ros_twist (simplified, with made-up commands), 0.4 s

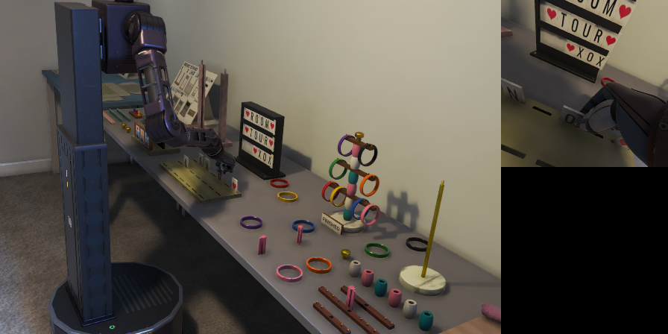R 367 -147 40, 3 34 -94, 100 -9 0, 0, tips 12 30 105, 13 49 106, 6 36 62, -8 34 56, -18 33 50. Base. Camera -499 -1739 738, 49 80 -35, 86 -51 6

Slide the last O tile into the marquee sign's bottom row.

twist: {linear: {x: 0.001, y: 0.001, z: -0.005}, angular: {x: 0.00, y: 0.00, z: 0.00}}
gripper: {position: 0.000}
thumb: {thumb_x: 0.004, thumb_y: 0.017, thumb_z: -0.008}
index: {index_x: 0.006, index_y: -0.020, index_z: -0.007}
middle: {middle_x: 0.000, middle_y: 0.000, middle_z: -0.005}
ring: {ring_x: 0.000, ring_y: 0.001, ring_z: -0.006}
little: {little_x: 0.002, little_y: 0.000, little_z: -0.005}
cmd_vel: {linear: {x: 0.000, y: 0.000}, angular: {z: 0.000}}
